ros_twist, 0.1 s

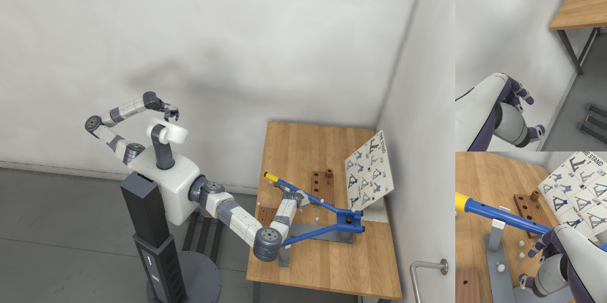R 395 -468 937, 9 22 -97, 97 -25 3, 18, tips 15 24 124, 15 70 125, 6 43 73, -10 40 66, -21 39 60. L 441 321 1083, 0 0 -100, -99 15 0, 24, tips 15 -19 124, 15 -74 125, 6 -43 74, -10 -40 66, -21 -39 60. Base. Camera -718 -882 2425, 58 42 -70, 56 -83 -3

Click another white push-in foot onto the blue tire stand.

right_twist: {linear: {x: 0.039, y: 0.072, z: -0.125}, angular: {x: 0.05, y: 0.01, z: -0.23}}
right_gripper: {position: 0.017}
right_thumb: {thumb_x: 0.000, thumb_y: 0.000, thumb_z: 0.000}
right_index: {index_x: 0.000, index_y: 0.000, index_z: 0.000}
right_middle: {middle_x: 0.000, middle_y: 0.000, middle_z: 0.000}
right_ring: {ring_x: 0.000, ring_y: 0.000, ring_z: 0.000}
right_little: {little_x: 0.000, little_y: 0.000, little_z: 0.000}
left_twist: {linear: {x: 0.000, y: 0.000, z: 0.000}, angular: {x: 0.00, y: 0.00, z: 0.00}}
left_gripper: {position: 0.024}
left_thumb: {thumb_x: 0.000, thumb_y: 0.000, thumb_z: 0.000}
left_index: {index_x: 0.000, index_y: 0.000, index_z: 0.000}
left_middle: {middle_x: 0.000, middle_y: 0.000, middle_z: 0.000}
left_ring: {ring_x: 0.000, ring_y: 0.000, ring_z: 0.000}
left_little: {little_x: 0.000, little_y: 0.000, little_z: 0.000}
cmd_vel: {linear: {x: 0.000, y: 0.000}, angular: {z: 0.00}}
